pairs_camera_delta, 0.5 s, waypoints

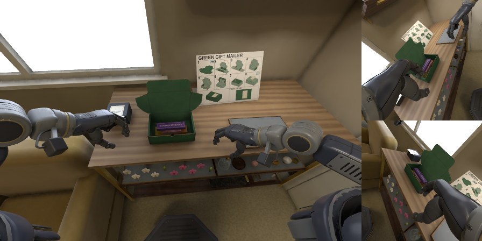R 163 102 529, -19 62 76, -68 -64 36, 57, tips 15 11 124, 24 82 125, 6 83 125, -10 40 66, -21 39 60. L -197 57 449, 19 61 76, -59 70 -41, 36, tips 16 -21 125, 24 -72 126, 6 -72 125, -10 -40 66, -21 -39 59. Base. Head -3 50. Camera 648, 1 -65 -76

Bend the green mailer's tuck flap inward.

R: position x=+5 y=-1 z=+5 rotation rx=-0.6 ry=-0.4 rz=+0.4 grip=-1 thumb thumb_x=+0 thumb_y=+0 thumb_z=+0 index index_x=+0 index_y=+0 index_z=+0 middle middle_x=+0 middle_y=+0 middle_z=+0 ring ring_x=+0 ring_y=+0 ring_z=+0 little little_x=+1 little_y=+0 little_z=-1 | L: position x=+6 y=-3 z=+4 rotation rx=-0.3 ry=-0.2 rz=+0.3 grip=+1 thumb thumb_x=+0 thumb_y=+0 thumb_z=+0 index index_x=+0 index_y=+0 index_z=+0 middle middle_x=+0 middle_y=+0 middle_z=+0 ring ring_x=+0 ring_y=+0 ring_z=+0 little little_x=-1 little_y=+0 little_z=+0 | base forward=+2 left=-2 turn_left=+0.1
